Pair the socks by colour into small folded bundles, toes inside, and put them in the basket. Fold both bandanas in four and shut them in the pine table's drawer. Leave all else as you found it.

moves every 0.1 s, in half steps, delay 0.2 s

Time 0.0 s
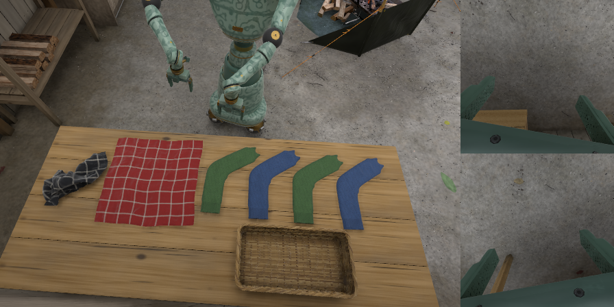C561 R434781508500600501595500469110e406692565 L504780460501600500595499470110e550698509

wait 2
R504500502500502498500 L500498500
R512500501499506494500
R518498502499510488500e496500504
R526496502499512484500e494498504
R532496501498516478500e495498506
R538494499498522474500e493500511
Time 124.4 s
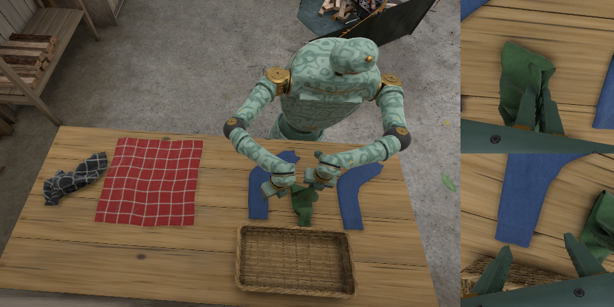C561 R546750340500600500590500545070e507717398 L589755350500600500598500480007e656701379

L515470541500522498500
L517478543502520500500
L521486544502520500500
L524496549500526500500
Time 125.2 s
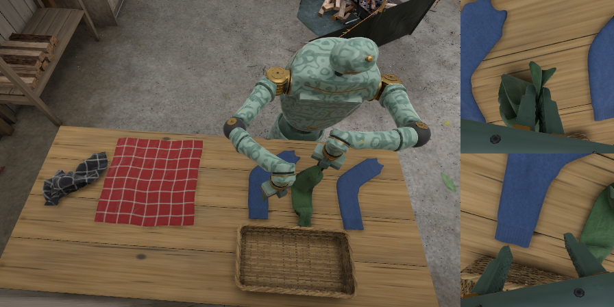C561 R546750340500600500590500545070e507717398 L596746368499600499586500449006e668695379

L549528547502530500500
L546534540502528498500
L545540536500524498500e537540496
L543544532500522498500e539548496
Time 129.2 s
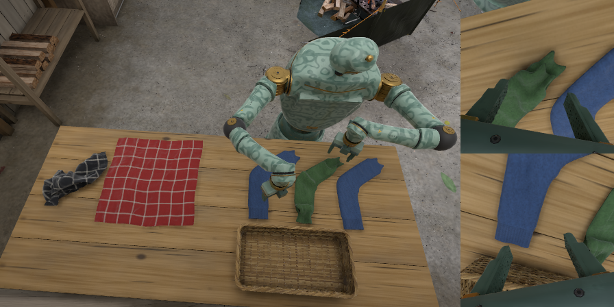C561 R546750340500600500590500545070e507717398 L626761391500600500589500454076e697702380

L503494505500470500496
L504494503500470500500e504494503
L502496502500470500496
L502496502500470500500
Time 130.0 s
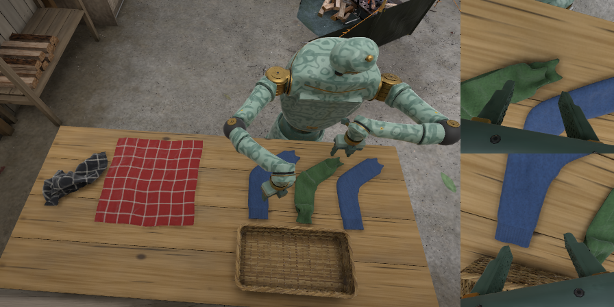C561 R546750340500600500590500545070e507717398 L627759391500600500600500498060e698695382

hold
hold
hold
hold
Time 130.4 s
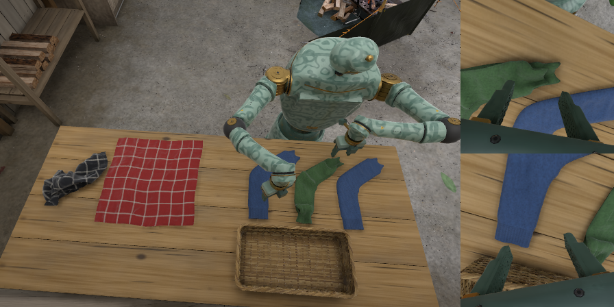C561 R546750340500600500590500545070e507717398 L627759391500600500599500511060e698693383

hold
L500500502
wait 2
R527500519500500500497 L522492502
R557500534500500500495e512504492 L547484500
R574498543 L561482498
R572500543500500500497 L560482496
R568502542 L555482497
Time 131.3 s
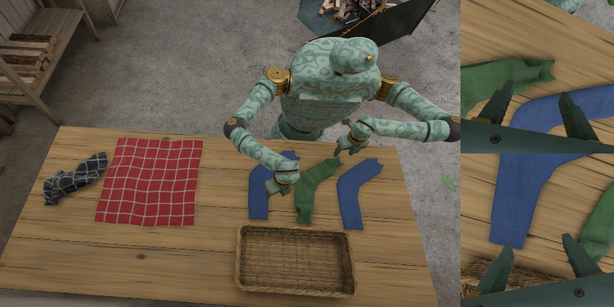C561 R551751343499600500590500545065e508717397 L631757391500600500599500511060e703693385

R568502542 L556484495
R568502542 L554486495
R570502540500500498495e529502483 L553486497
R568504540 L551486496
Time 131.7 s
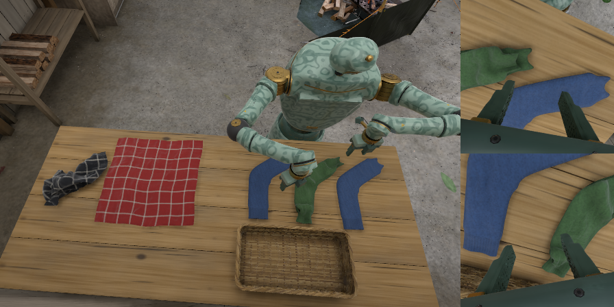C561 R566751352499600500590501544062e511715395 L643754390500600500599500511060e716693392

R566506542 L550488494
R566504542 L548490494
R566504542500500500497 L548492494
R568508544 L548492494
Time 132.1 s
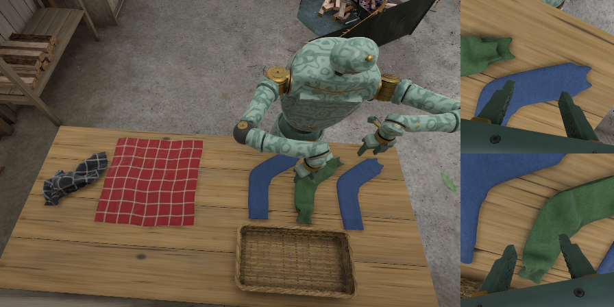C561 R580752360499600500590501544057e517714392 L654751388500600500599500511060e726694400

R571510546e552504480 L548494494
R577514549500498502500e563506478 L548494492e531522532
R581518550e568506479 L550494492
R580520552498500502500e568504483 L550494490
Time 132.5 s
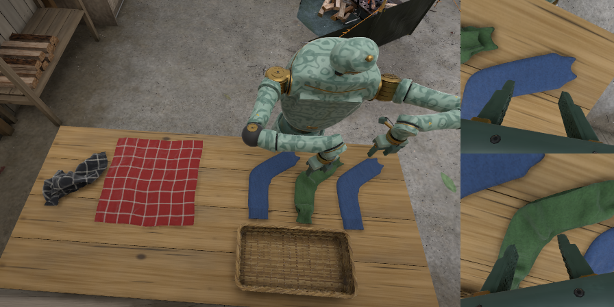C561 R597754370499600500590501544054e530713386 L665749386500600500599500511060e736698409

R580522554e571506486 L548492490
R575526551e571510490 L546494492
R571528546500500502497e570514494 L544496493
R562528541500500502497 L537496494
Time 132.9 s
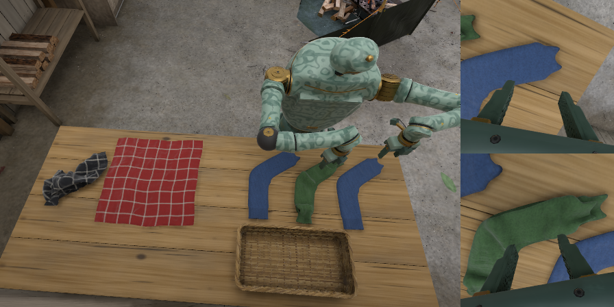C561 R613759381497600499589503545054e545713383 L676748384500600500599500511060e741702417

R551528535 L531496495
R534528524498500500500 L523498496
R522528516 L516498499
R511526508 L510498500
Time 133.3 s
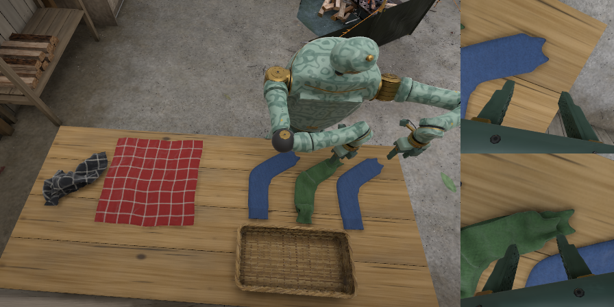C561 R625764388495600499589505545051e555715383 L683748383500600500599500511060e744703421

R503526505500500500500 L506498501
R500526502 L504500501
R500526502 L504500503
R500528502e500532502 L504498503
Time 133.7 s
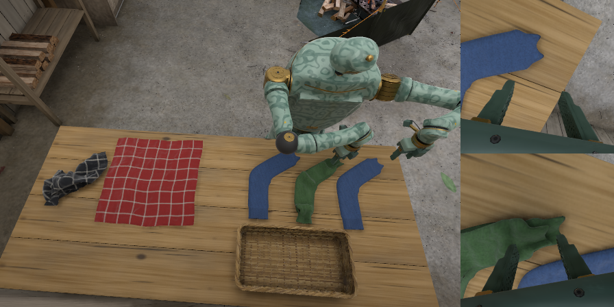C561 R628770390495600498589505545051e559719383 L685748382500600500599500511060e745704423

R498528502e500534502 L502498502
R498528502
R500526502
R500518502 L502498502
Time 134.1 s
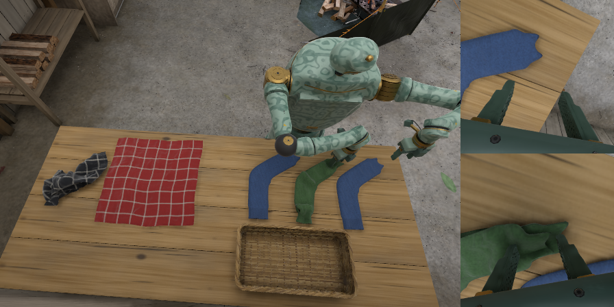C561 R628777390495600498589505545051e558725384 L686748382500600500599500511060e745705423

hold
hold
hold
R496506499500500502496
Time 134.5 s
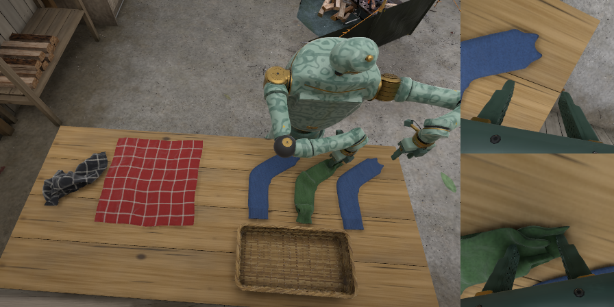C561 R628779390496600498589505545051e558727384 L686747382500600500599500511060e745705423

R492506499499500504490
R490506496
R490506496497500504495
R488506496
R488506496499500504494
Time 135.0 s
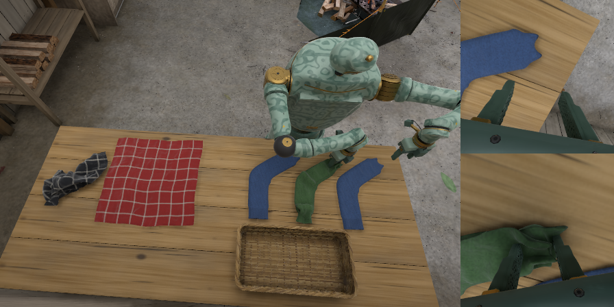C561 R627779389495600498589506545041e558726384 L686748382500600500599500511060e745705423

R488506496499500504500
R490506496497500504495
R490506496497500504500
R490506496499500504494
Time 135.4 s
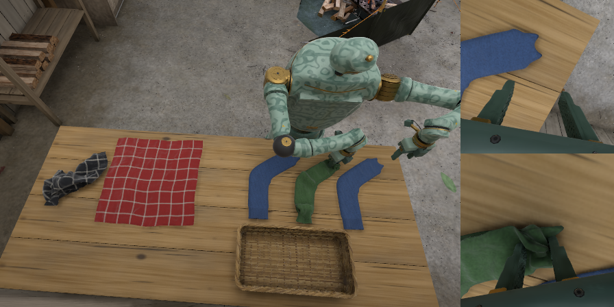C561 R625779388493600497589507545026e557725384 L686747382500600500599500511060e745705423

R490506498499500504500
R492506499497500504495
R492506499
R494506499499500504494
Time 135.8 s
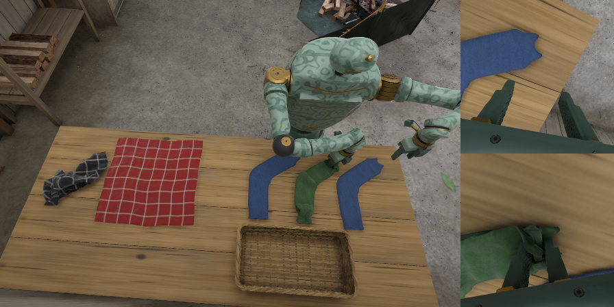C561 R624779388492600496589509545020e557725383 L686747382500600500599500511060e745705423

R494506499
R494506499500500502497
R494506499498500502500
hold
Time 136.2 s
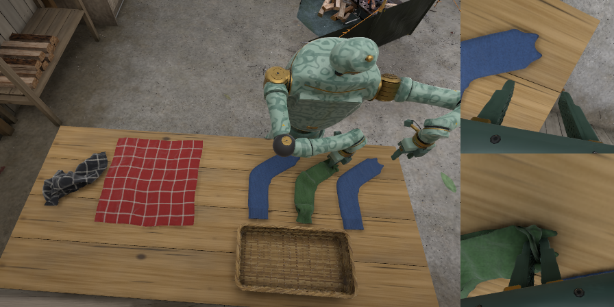C561 R623779388490599496589511544009e557724383 L686747382500600500599500511060e745705423

R496506499500500502500
hold
hold
hold
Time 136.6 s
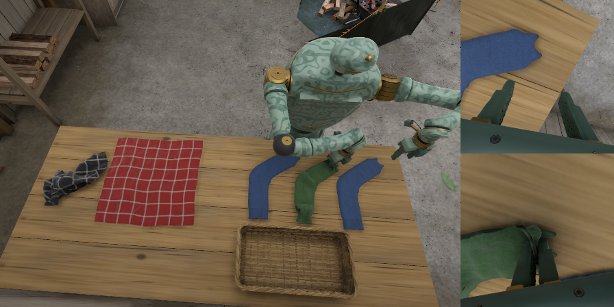C561 R623779387489599495589512544006e557724383 L686747382500600500599500511060e745705423

hold
hold
hold
hold
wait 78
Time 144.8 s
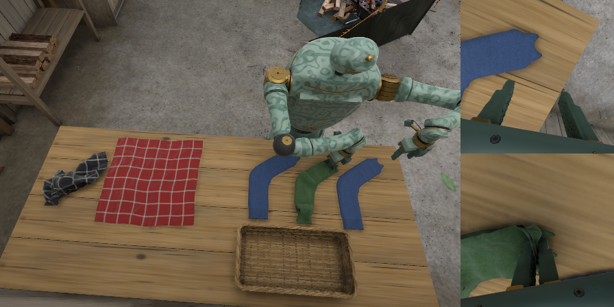C561 R623779387489599495589512544006e557723383 L686747382500600500599500511060e745705423

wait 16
R496502499500496500500
R494498499502492498500
R494490499503490496490
R492480499503490496500
R492472499503490496500e484500499
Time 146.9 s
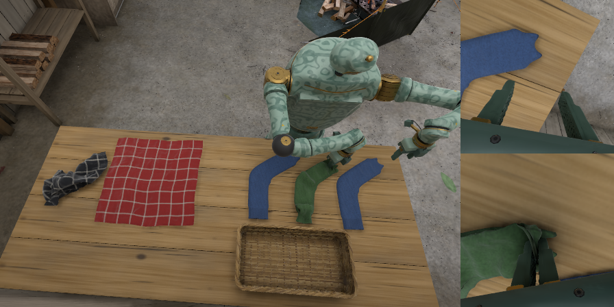C561 R622778387490599496587511547005e556724383 L686748382500600500599500511060e745705423

R490468498503490496500
R490466498503490496500
R490466496503490496500
R492478499 L500500502
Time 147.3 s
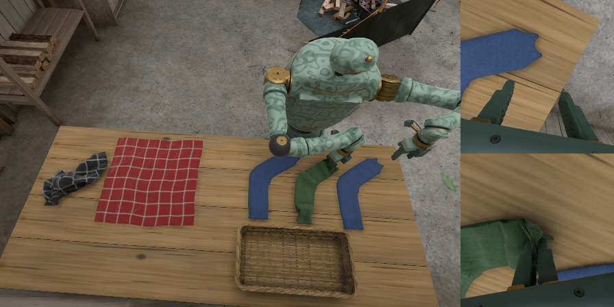C561 R620773386494600497584507554005e553723383 L686747382500600500599500511060e745705423

hold
hold
hold
R487486496500492498500
R473472489502486498500
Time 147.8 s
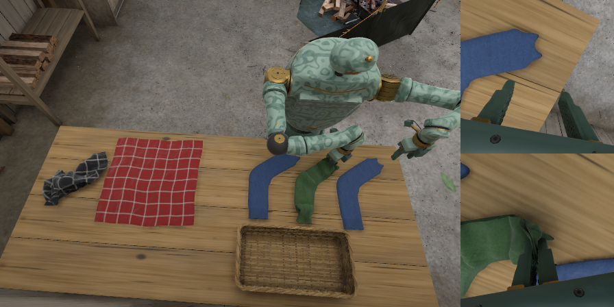C561 R619769386495600498582506557005e550720383 L686748382500600500599500511060e745705423

R467466488503484496500
R468468486502484498500
R468474484502482498500
R470478485502482498500e469508505
